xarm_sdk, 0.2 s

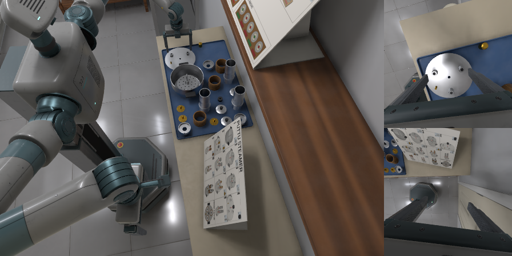R 370 -474 474, 0 0 -100, 0 -100 0, 128. L 425 522 70, 0 0 -100, 100 8 0, 128. Base. Camera 531 -618 1209, -3 47 -88, 100 -1 -4
right.set_servo_cartesian([370.3, -474.1, 474.1, -179.9, 0.1, 0.0])
right.set_gripper_position(850)
left.set_servo_cartesian([425.5, 522.4, 70.1, -179.8, 0.1, 94.7])
left.set_gripper_position(849)
base.move(0.0, 0.0, 0.0)

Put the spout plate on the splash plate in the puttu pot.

right.set_servo_cartesian([370.3, -474.3, 474.1, -179.9, 0.1, 0.0])
left.set_servo_cartesian([425.7, 523.2, 63.4, -179.8, -0.1, 94.7])
